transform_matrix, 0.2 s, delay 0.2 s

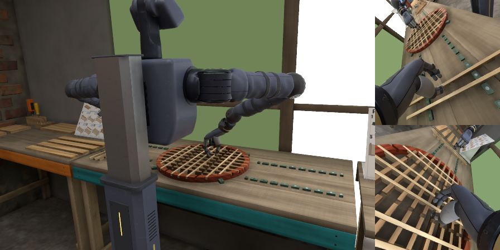R 420 -42 827, 0 0 -100, 0 100 0, 23, tips 15 27 124, 24 66 126, 6 64 125, -10 40 64, -22 38 56. L 400 507 836, 0 -1 -100, 0 100 -1, 22, tips 15 -28 124, 24 -65 126, 6 -65 125, -9 -40 66, -22 -39 59. Base. Camera -693 -573 1269, 83 50 -23, 50 -86 -4
right matrix: -1.000 -0.004 -0.003 0.420 -0.004 1.000 0.001 -0.042 0.003 0.001 -1.000 0.827; gripper: 0.023; thumb: 0.015 0.027 0.124; index: 0.024 0.066 0.126; middle: 0.006 0.064 0.125; ring: -0.010 0.040 0.064; little: -0.022 0.038 0.056
left matrix: -1.000 0.000 0.002 0.400 0.000 1.000 -0.008 0.507 -0.002 -0.008 -1.000 0.836; gripper: 0.022; thumb: 0.015 -0.028 0.124; index: 0.024 -0.065 0.126; middle: 0.006 -0.065 0.125; ring: -0.009 -0.040 0.066; little: -0.022 -0.039 0.059
base: 0.000 0.000 0.000

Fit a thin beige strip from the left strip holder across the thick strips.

right matrix: -1.000 -0.005 -0.005 0.420 -0.005 1.000 0.002 -0.052 0.005 0.002 -1.000 0.818; thumb: 0.015 0.028 0.124; index: 0.024 0.066 0.125; middle: 0.006 0.065 0.125; ring: -0.010 0.041 0.066; little: -0.021 0.038 0.058
left matrix: -1.000 0.001 0.002 0.400 0.001 1.000 -0.003 0.509 -0.002 -0.003 -1.000 0.828; gripper: 0.021; index: 0.024 -0.066 0.126; little: -0.021 -0.039 0.059
